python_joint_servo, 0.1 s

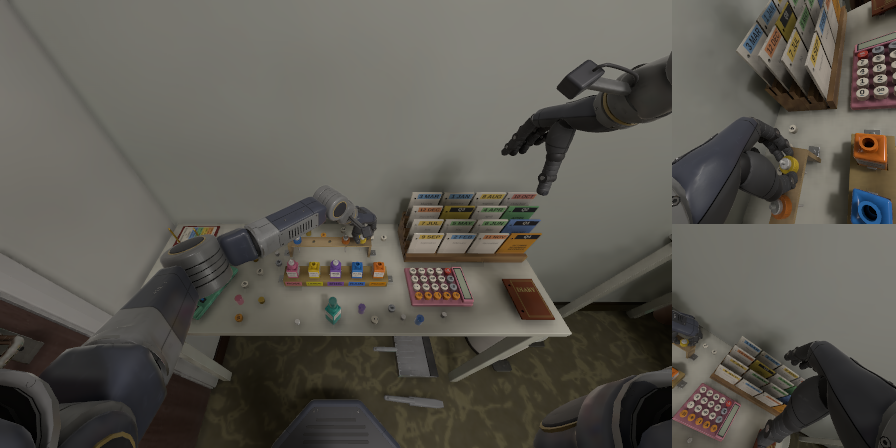R joints 68 92 -50 96 80 -96 24, 484 -343 434, 0 0 -100, 100 0 0, 96, tips 15 -12 123, 21 106 124, 4 106 125, -13 107 122, -28 104 102. L joints 4 64 -77 52 64 -47 -4, 600 -84 88, 0 0 -100, -64 77 0, 20, tips 15 -29 124, 24 -63 126, 6 -64 125, -10 -41 65, -21 -40 59. Torso joints 634. Base. Head 0 48. Camera 113 -2 694, 67 0 -74, 0 -100 0
right.servo_j([1.190, 1.612, -0.871, 1.670, 1.390, -1.680, 0.415])
right.gripper.move(0.096)
right.move_thumb(0.015, -0.012, 0.123)
right.move_index(0.021, 0.106, 0.124)
right.move_middle(0.004, 0.106, 0.125)
right.move_ring(-0.013, 0.107, 0.122)
right.move_little(-0.028, 0.104, 0.102)
left.servo_j([0.063, 1.117, -1.344, 0.916, 1.117, -0.817, -0.061])
left.gripper.move(0.020)
left.move_thumb(0.015, -0.029, 0.124)
left.move_index(0.024, -0.063, 0.126)
left.move_middle(0.006, -0.064, 0.125)
left.move_ring(-0.010, -0.041, 0.065)
left.move_little(-0.021, -0.040, 0.059)
torso.move(0.634)
base.move(0.000, 0.000, 0.000)
head.move(0.001, 0.837)

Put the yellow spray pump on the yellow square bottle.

right.servo_j([1.191, 1.610, -0.872, 1.672, 1.389, -1.680, 0.415])
left.servo_j([0.081, 1.162, -1.348, 0.964, 1.131, -0.861, -0.028])
left.gripper.move(0.004)
left.move_thumb(0.016, -0.042, 0.121)
left.move_index(0.023, -0.057, 0.123)
left.move_middle(0.006, -0.058, 0.123)
left.move_ring(-0.010, -0.041, 0.062)
left.move_little(-0.021, -0.040, 0.056)
head.move(-0.001, 0.837)
